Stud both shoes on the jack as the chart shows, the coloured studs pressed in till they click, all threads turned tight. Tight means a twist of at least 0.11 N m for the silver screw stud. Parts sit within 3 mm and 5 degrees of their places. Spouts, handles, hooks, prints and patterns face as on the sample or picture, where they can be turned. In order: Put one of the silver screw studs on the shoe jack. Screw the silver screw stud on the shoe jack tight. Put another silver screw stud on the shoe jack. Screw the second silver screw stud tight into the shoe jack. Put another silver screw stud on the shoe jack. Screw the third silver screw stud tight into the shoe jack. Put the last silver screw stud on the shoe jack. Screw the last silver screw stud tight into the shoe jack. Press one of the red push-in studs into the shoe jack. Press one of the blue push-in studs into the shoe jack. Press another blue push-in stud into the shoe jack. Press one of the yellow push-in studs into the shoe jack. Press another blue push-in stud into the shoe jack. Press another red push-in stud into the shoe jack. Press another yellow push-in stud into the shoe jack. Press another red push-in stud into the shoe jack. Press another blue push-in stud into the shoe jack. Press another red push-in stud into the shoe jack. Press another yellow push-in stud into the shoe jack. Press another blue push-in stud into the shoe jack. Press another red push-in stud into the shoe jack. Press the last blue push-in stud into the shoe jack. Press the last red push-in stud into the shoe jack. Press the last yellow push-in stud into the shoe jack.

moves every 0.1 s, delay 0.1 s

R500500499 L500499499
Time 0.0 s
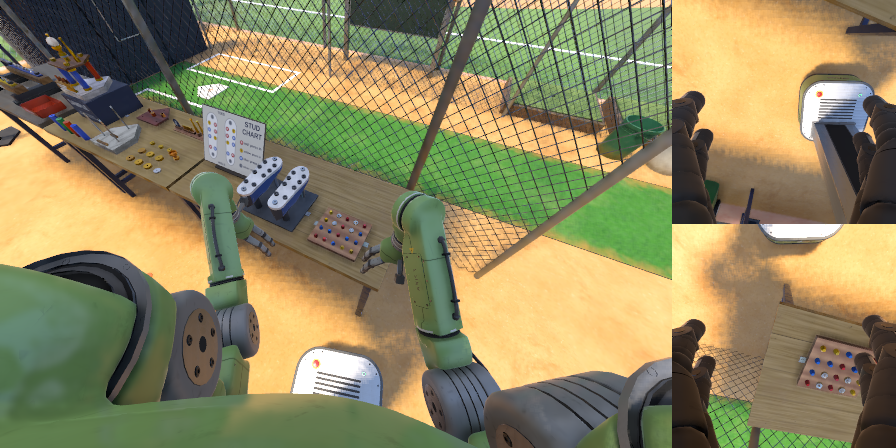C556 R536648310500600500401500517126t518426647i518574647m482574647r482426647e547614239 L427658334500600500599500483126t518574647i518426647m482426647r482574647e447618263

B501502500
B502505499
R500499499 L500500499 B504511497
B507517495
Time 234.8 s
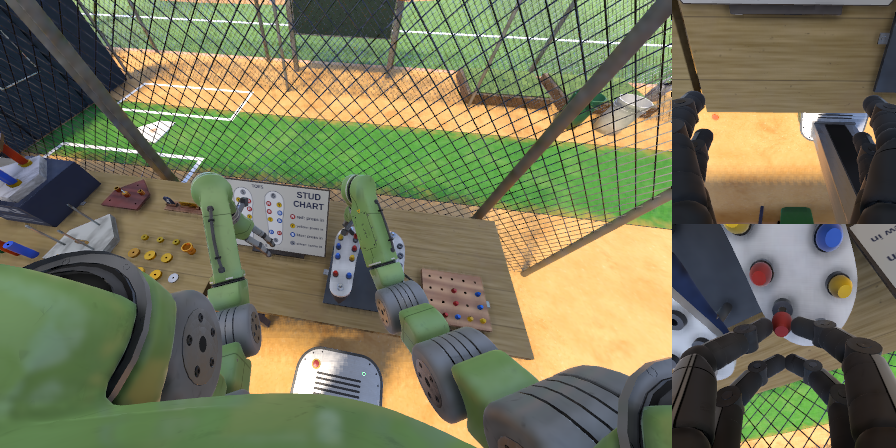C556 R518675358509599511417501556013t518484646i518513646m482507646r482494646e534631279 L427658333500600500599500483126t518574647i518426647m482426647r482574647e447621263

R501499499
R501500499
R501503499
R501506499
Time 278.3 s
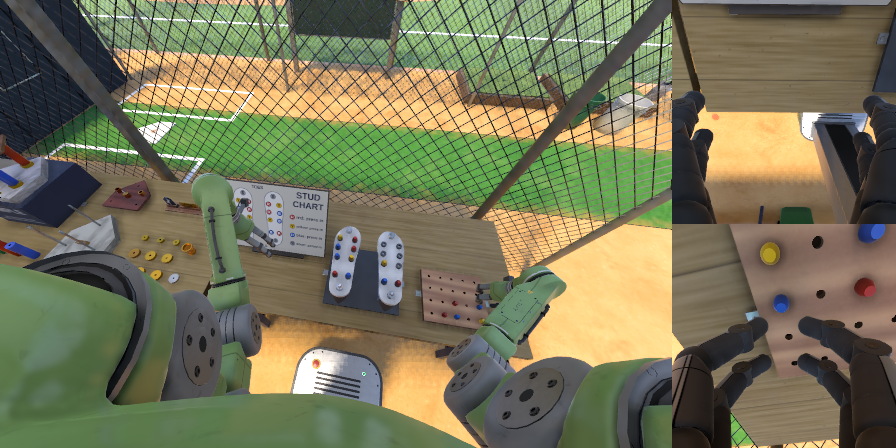C556 R636710307503599513405499532024t519480647i518520647m482520647r482480647e573641252 L427659334500600500599500483126t518574647i518426647m482426647r482574647e446622264

hold
hold
hold
hold
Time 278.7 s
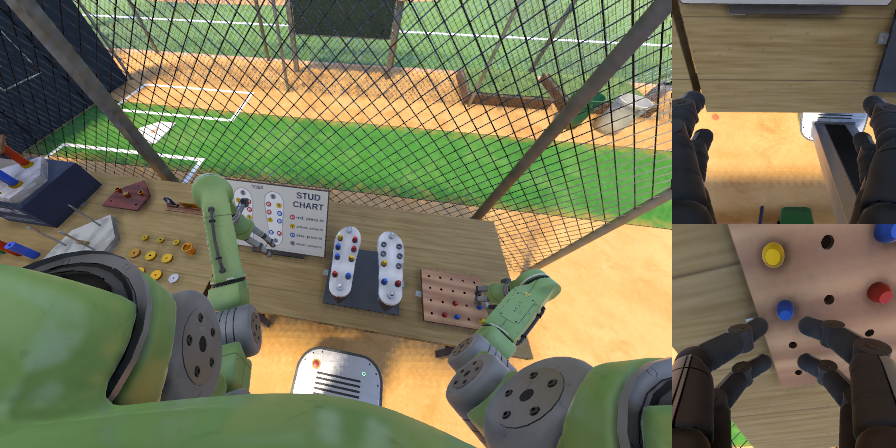C556 R637714307504599513405500532024t519480647i518520647m482520647r482480647e573641252 L427659334500600500599500483126t518574647i518426647m482426647r482574647e447622264

hold
R499499500
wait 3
R499507499
R498514499
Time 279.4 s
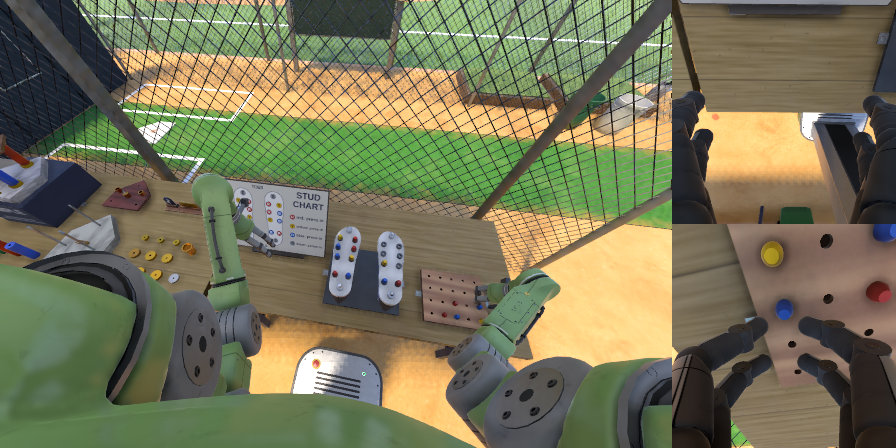C556 R636714307504599513405500532024t519480647i518520647m482520647r482480647e573641252 L427659334500600500599500483126t518574647i518426647m482426647r482574647e447622264

R498515500
R499512500
R500506499
hold
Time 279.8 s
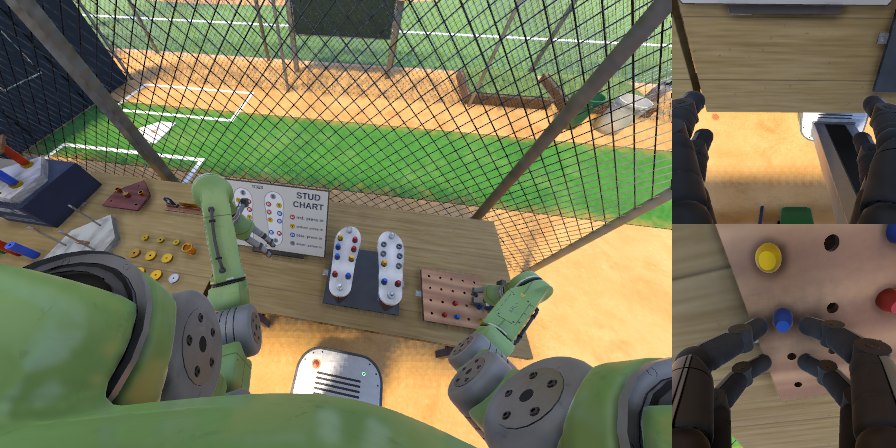C556 R636720307504599513405500532024t519480647i518520647m482520647r482480647e574641252 L427659334500600500599500483126t518574647i518426647m482426647r482574647e447622264

R499499499
Rt500504500i500497500m500497500r500504500
Rt500506500i500494500m500495500r500506500
Rt500506500
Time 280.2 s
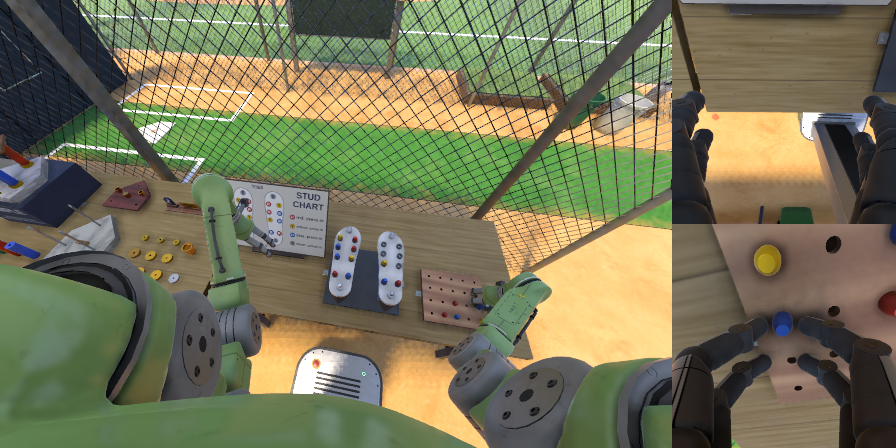C556 R636720307504599513405500532021t519482647i518519647m482519647r482482647e574641252 L427659334500600500599500483126t518574647i518426647m482426647r482574647e447622264

Rt500506500i500494500m500495500r500506500
Rt500501500i500499500m500495500r500506500
Rm500495500r500506499
Rm500495500r500506500
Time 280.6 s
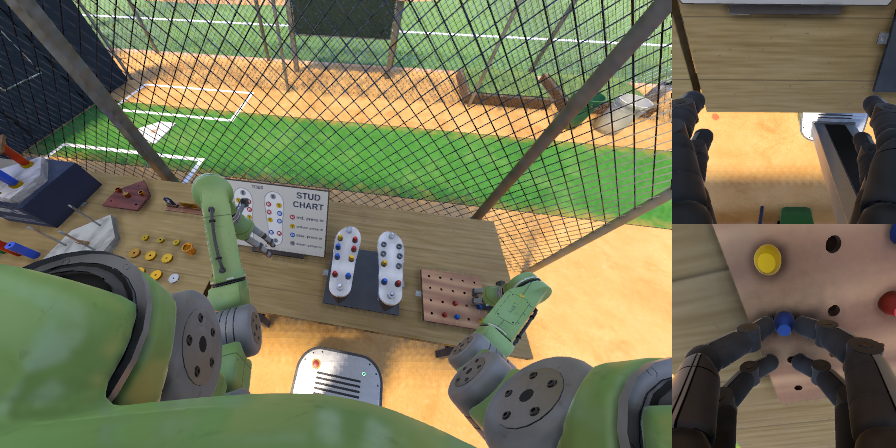C556 R636720307504599513405500532014t519485648i518516648m482513647r482489647e574641252 L427659334500600500599500483126t518574647i518426647m482426647r482574647e447622264

Rm500495500r500506500
Rm500495500
Rm500495500
Rt500505498i500493497m500495497r500505497
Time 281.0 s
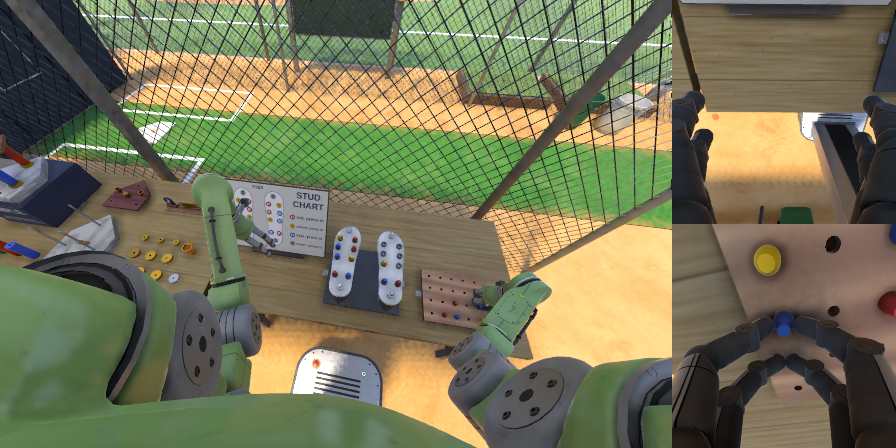C556 R636720307504599513405500532015t519485647i518516647m482508647r482494647e574641252 L427659334500600500599500483126t518574647i518426647m482426647r482574647e447622264

Rt500506498i500492497m500495497r500506497
Rt500507498m500495497r500507497
Ri500492498
hold
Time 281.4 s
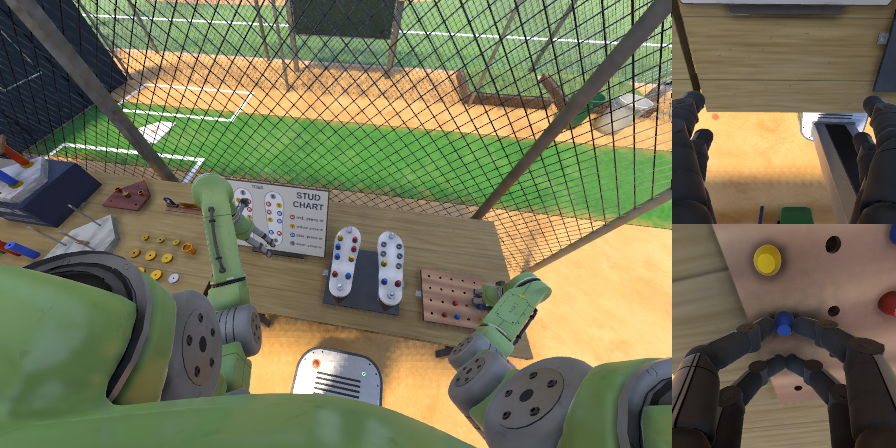C556 R636720307504599513405500532012t519487647i518515647m482507646r482495647e574641252 L427659334500600500599500483126t518574647i518426647m482426647r482574647e447622264

hold
R500491499
R499481500
R496469501
R491461502
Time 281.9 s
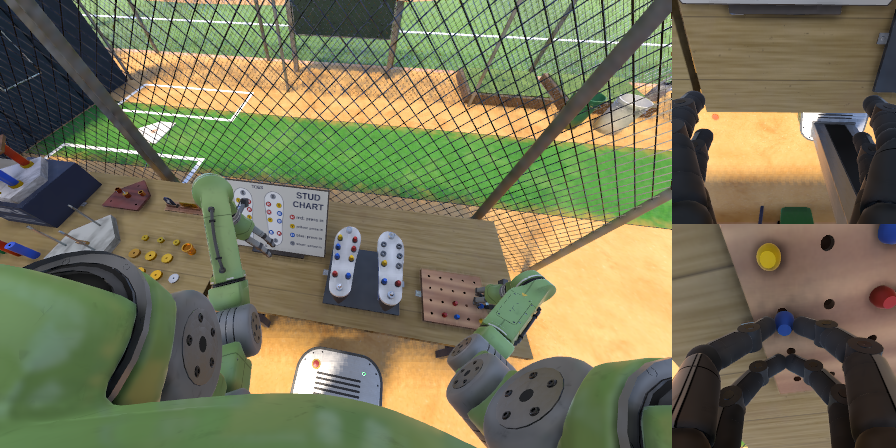C556 R636715307504599513405500532012t519487647i518515647m482507646r482495647e573641252 L427659334500600500599500483126t518574647i518426647m482426647r482574647e447622264

R479459506
R467461510
R458465513
R454470514
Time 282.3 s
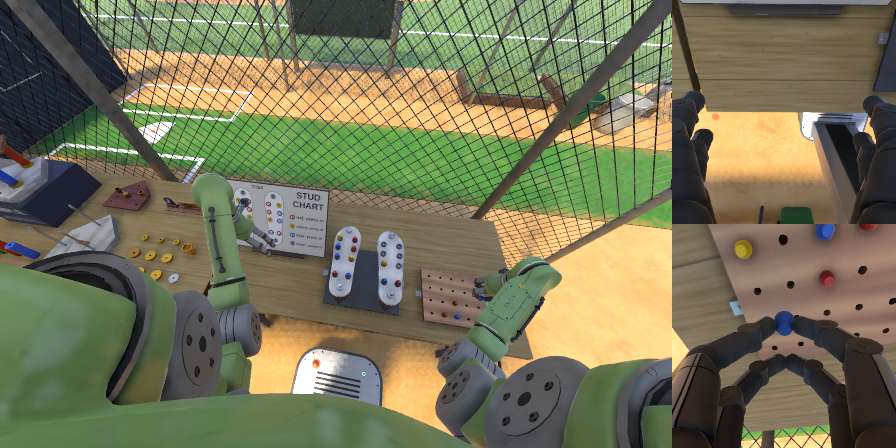C556 R623696311505599513405500532012t519487647i518515647m482507646r482495647e565642249 L427659334500600500599500483126t518574647i518426647m482426647r482574647e447622264

R452472515
R452473515
R453473515
R453473514
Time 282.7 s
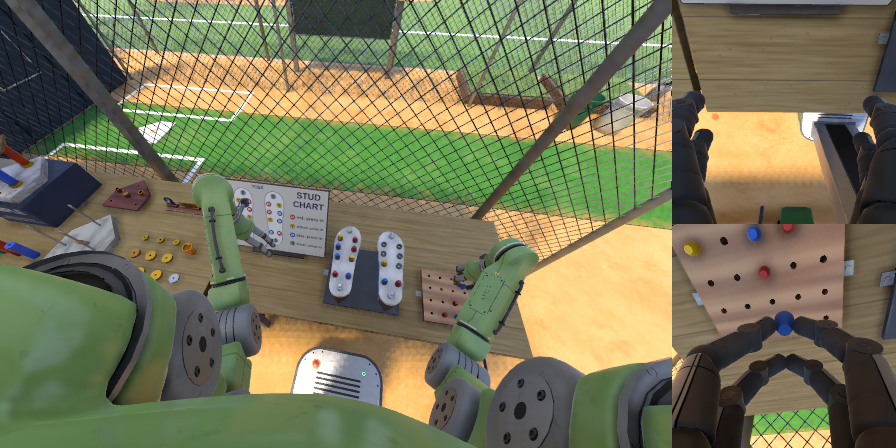C556 R606686317505599513405501532012t519487647i518515647m482507646r482495647e560643247 L427659334500600500599500483126t518574647i518426647m482426647r482574647e447622264

R452473514
R452474515
R451476515
R450478516
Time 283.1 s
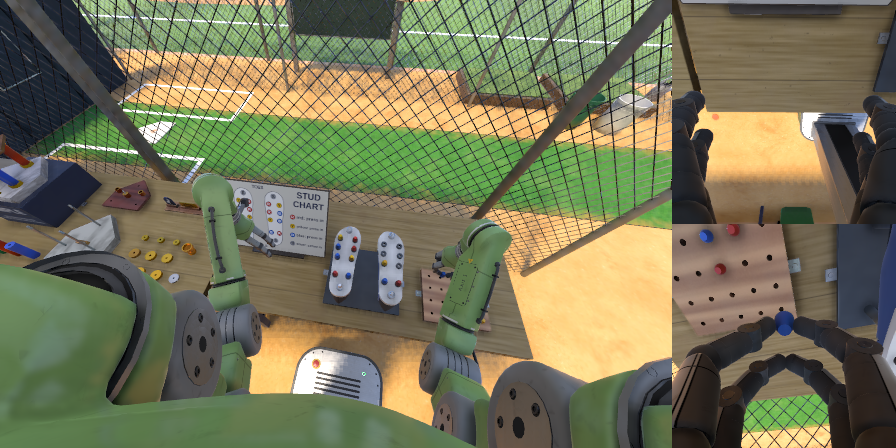C556 R583674324505599513405501532012t519487647i518515647m482507646r482495647e555641249 L427659334500600500599500483126t518574647i518426647m482426647r482574647e447622264

R449483516
R449488516
R453499514
R459509512
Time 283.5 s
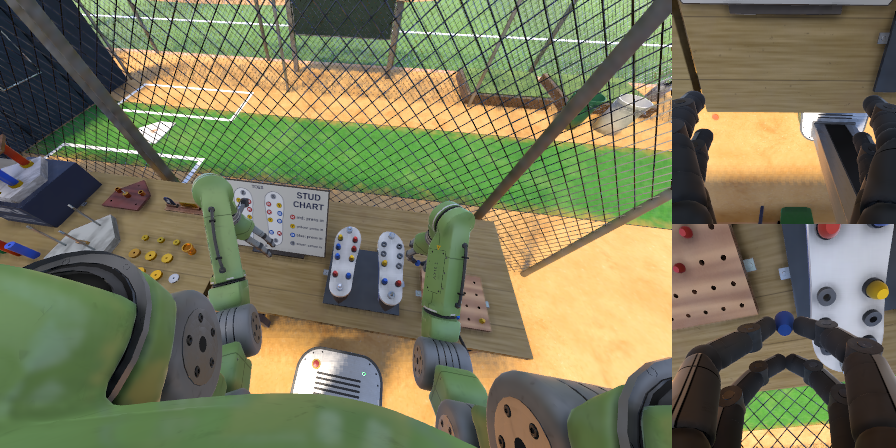C556 R564669330505599513405501532012t519487647i518515647m482507646r482495647e552639252 L427659334500600500599500483126t518574647i518426647m482426647r482574647e447622264

R474516507
R489518503
R498513500
hold
